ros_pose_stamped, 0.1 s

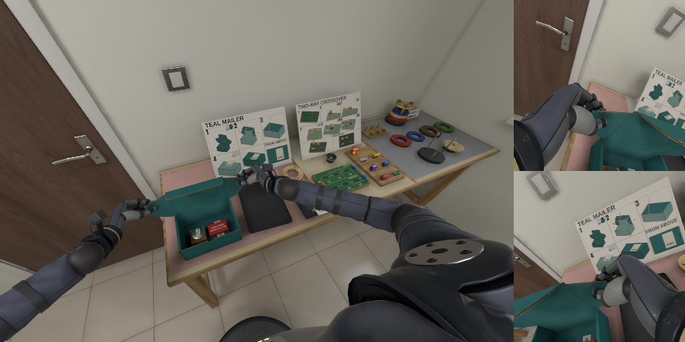R 586 -155 187, 37 78 -50, 90 -43 0, 3, tips 15 36 124, 21 52 126, 4 55 125, -12 60 122, -27 55 109. L 593 153 188, 33 -80 -50, -92 -38 0, 5, tips 15 -35 125, 21 -55 125, 4 -54 126, -12 -59 122, -28 -53 109. Base. Camera 124 -32 736, 63 -27 -72, -40 -92 0
right_pose: {position: {x: 0.5862, y: -0.1552, z: 0.1872}, orientation: {x: -0.732, y: -0.462, z: -0.423, w: 0.270}}
right_gripper: {position: 0.0029}
right_thumb: {thumb_x: 0.0146, thumb_y: 0.0358, thumb_z: 0.1239}
right_index: {index_x: 0.0212, index_y: 0.0520, index_z: 0.1256}
right_middle: {middle_x: 0.0043, middle_y: 0.0554, middle_z: 0.1252}
right_ring: {ring_x: -0.0123, ring_y: 0.0597, ring_z: 0.1216}
right_little: {little_x: -0.0270, little_y: 0.0547, little_z: 0.1090}
left_pose: {position: {x: 0.5935, y: 0.1525, z: 0.1879}, orientation: {x: 0.720, y: -0.482, z: 0.416, w: 0.277}}
left_gripper: {position: 0.0050}
left_thumb: {thumb_x: 0.0152, thumb_y: -0.0348, thumb_z: 0.1245}
left_index: {index_x: 0.0210, index_y: -0.0552, index_z: 0.1252}
left_middle: {middle_x: 0.0041, middle_y: -0.0543, middle_z: 0.1258}
left_ring: {ring_x: -0.0125, ring_y: -0.0587, ring_z: 0.1219}
left_little: {little_x: -0.0280, little_y: -0.0530, little_z: 0.1093}
base: {forward: 0.0000, left: 0.0000, turn_left: 0.000}

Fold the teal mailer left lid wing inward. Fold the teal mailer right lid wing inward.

right_pose: {position: {x: 0.5855, y: -0.1548, z: 0.1871}, orientation: {x: -0.732, y: -0.461, z: -0.423, w: 0.270}}
right_gripper: {position: 0.0000}
right_thumb: {thumb_x: 0.0162, thumb_y: 0.0464, thumb_z: 0.1210}
right_index: {index_x: 0.0206, index_y: 0.0492, index_z: 0.1230}
right_middle: {middle_x: 0.0042, middle_y: 0.0509, middle_z: 0.1238}
right_ring: {ring_x: -0.0123, ring_y: 0.0582, ring_z: 0.1211}
right_little: {little_x: -0.0270, little_y: 0.0515, little_z: 0.1089}
left_pose: {position: {x: 0.5929, y: 0.1521, z: 0.1877}, orientation: {x: 0.721, y: -0.481, z: 0.416, w: 0.276}}
left_gripper: {position: 0.0034}
left_thumb: {thumb_x: 0.0152, thumb_y: -0.0349, thumb_z: 0.1244}
left_index: {index_x: 0.0210, index_y: -0.0521, index_z: 0.1256}
left_middle: {middle_x: 0.0046, middle_y: -0.0552, middle_z: 0.1256}
left_ring: {ring_x: -0.0125, ring_y: -0.0584, ring_z: 0.1218}
left_little: {little_x: -0.0279, little_y: -0.0536, little_z: 0.1093}
base: {forward: 0.0001, left: 0.0000, turn_left: 0.000}
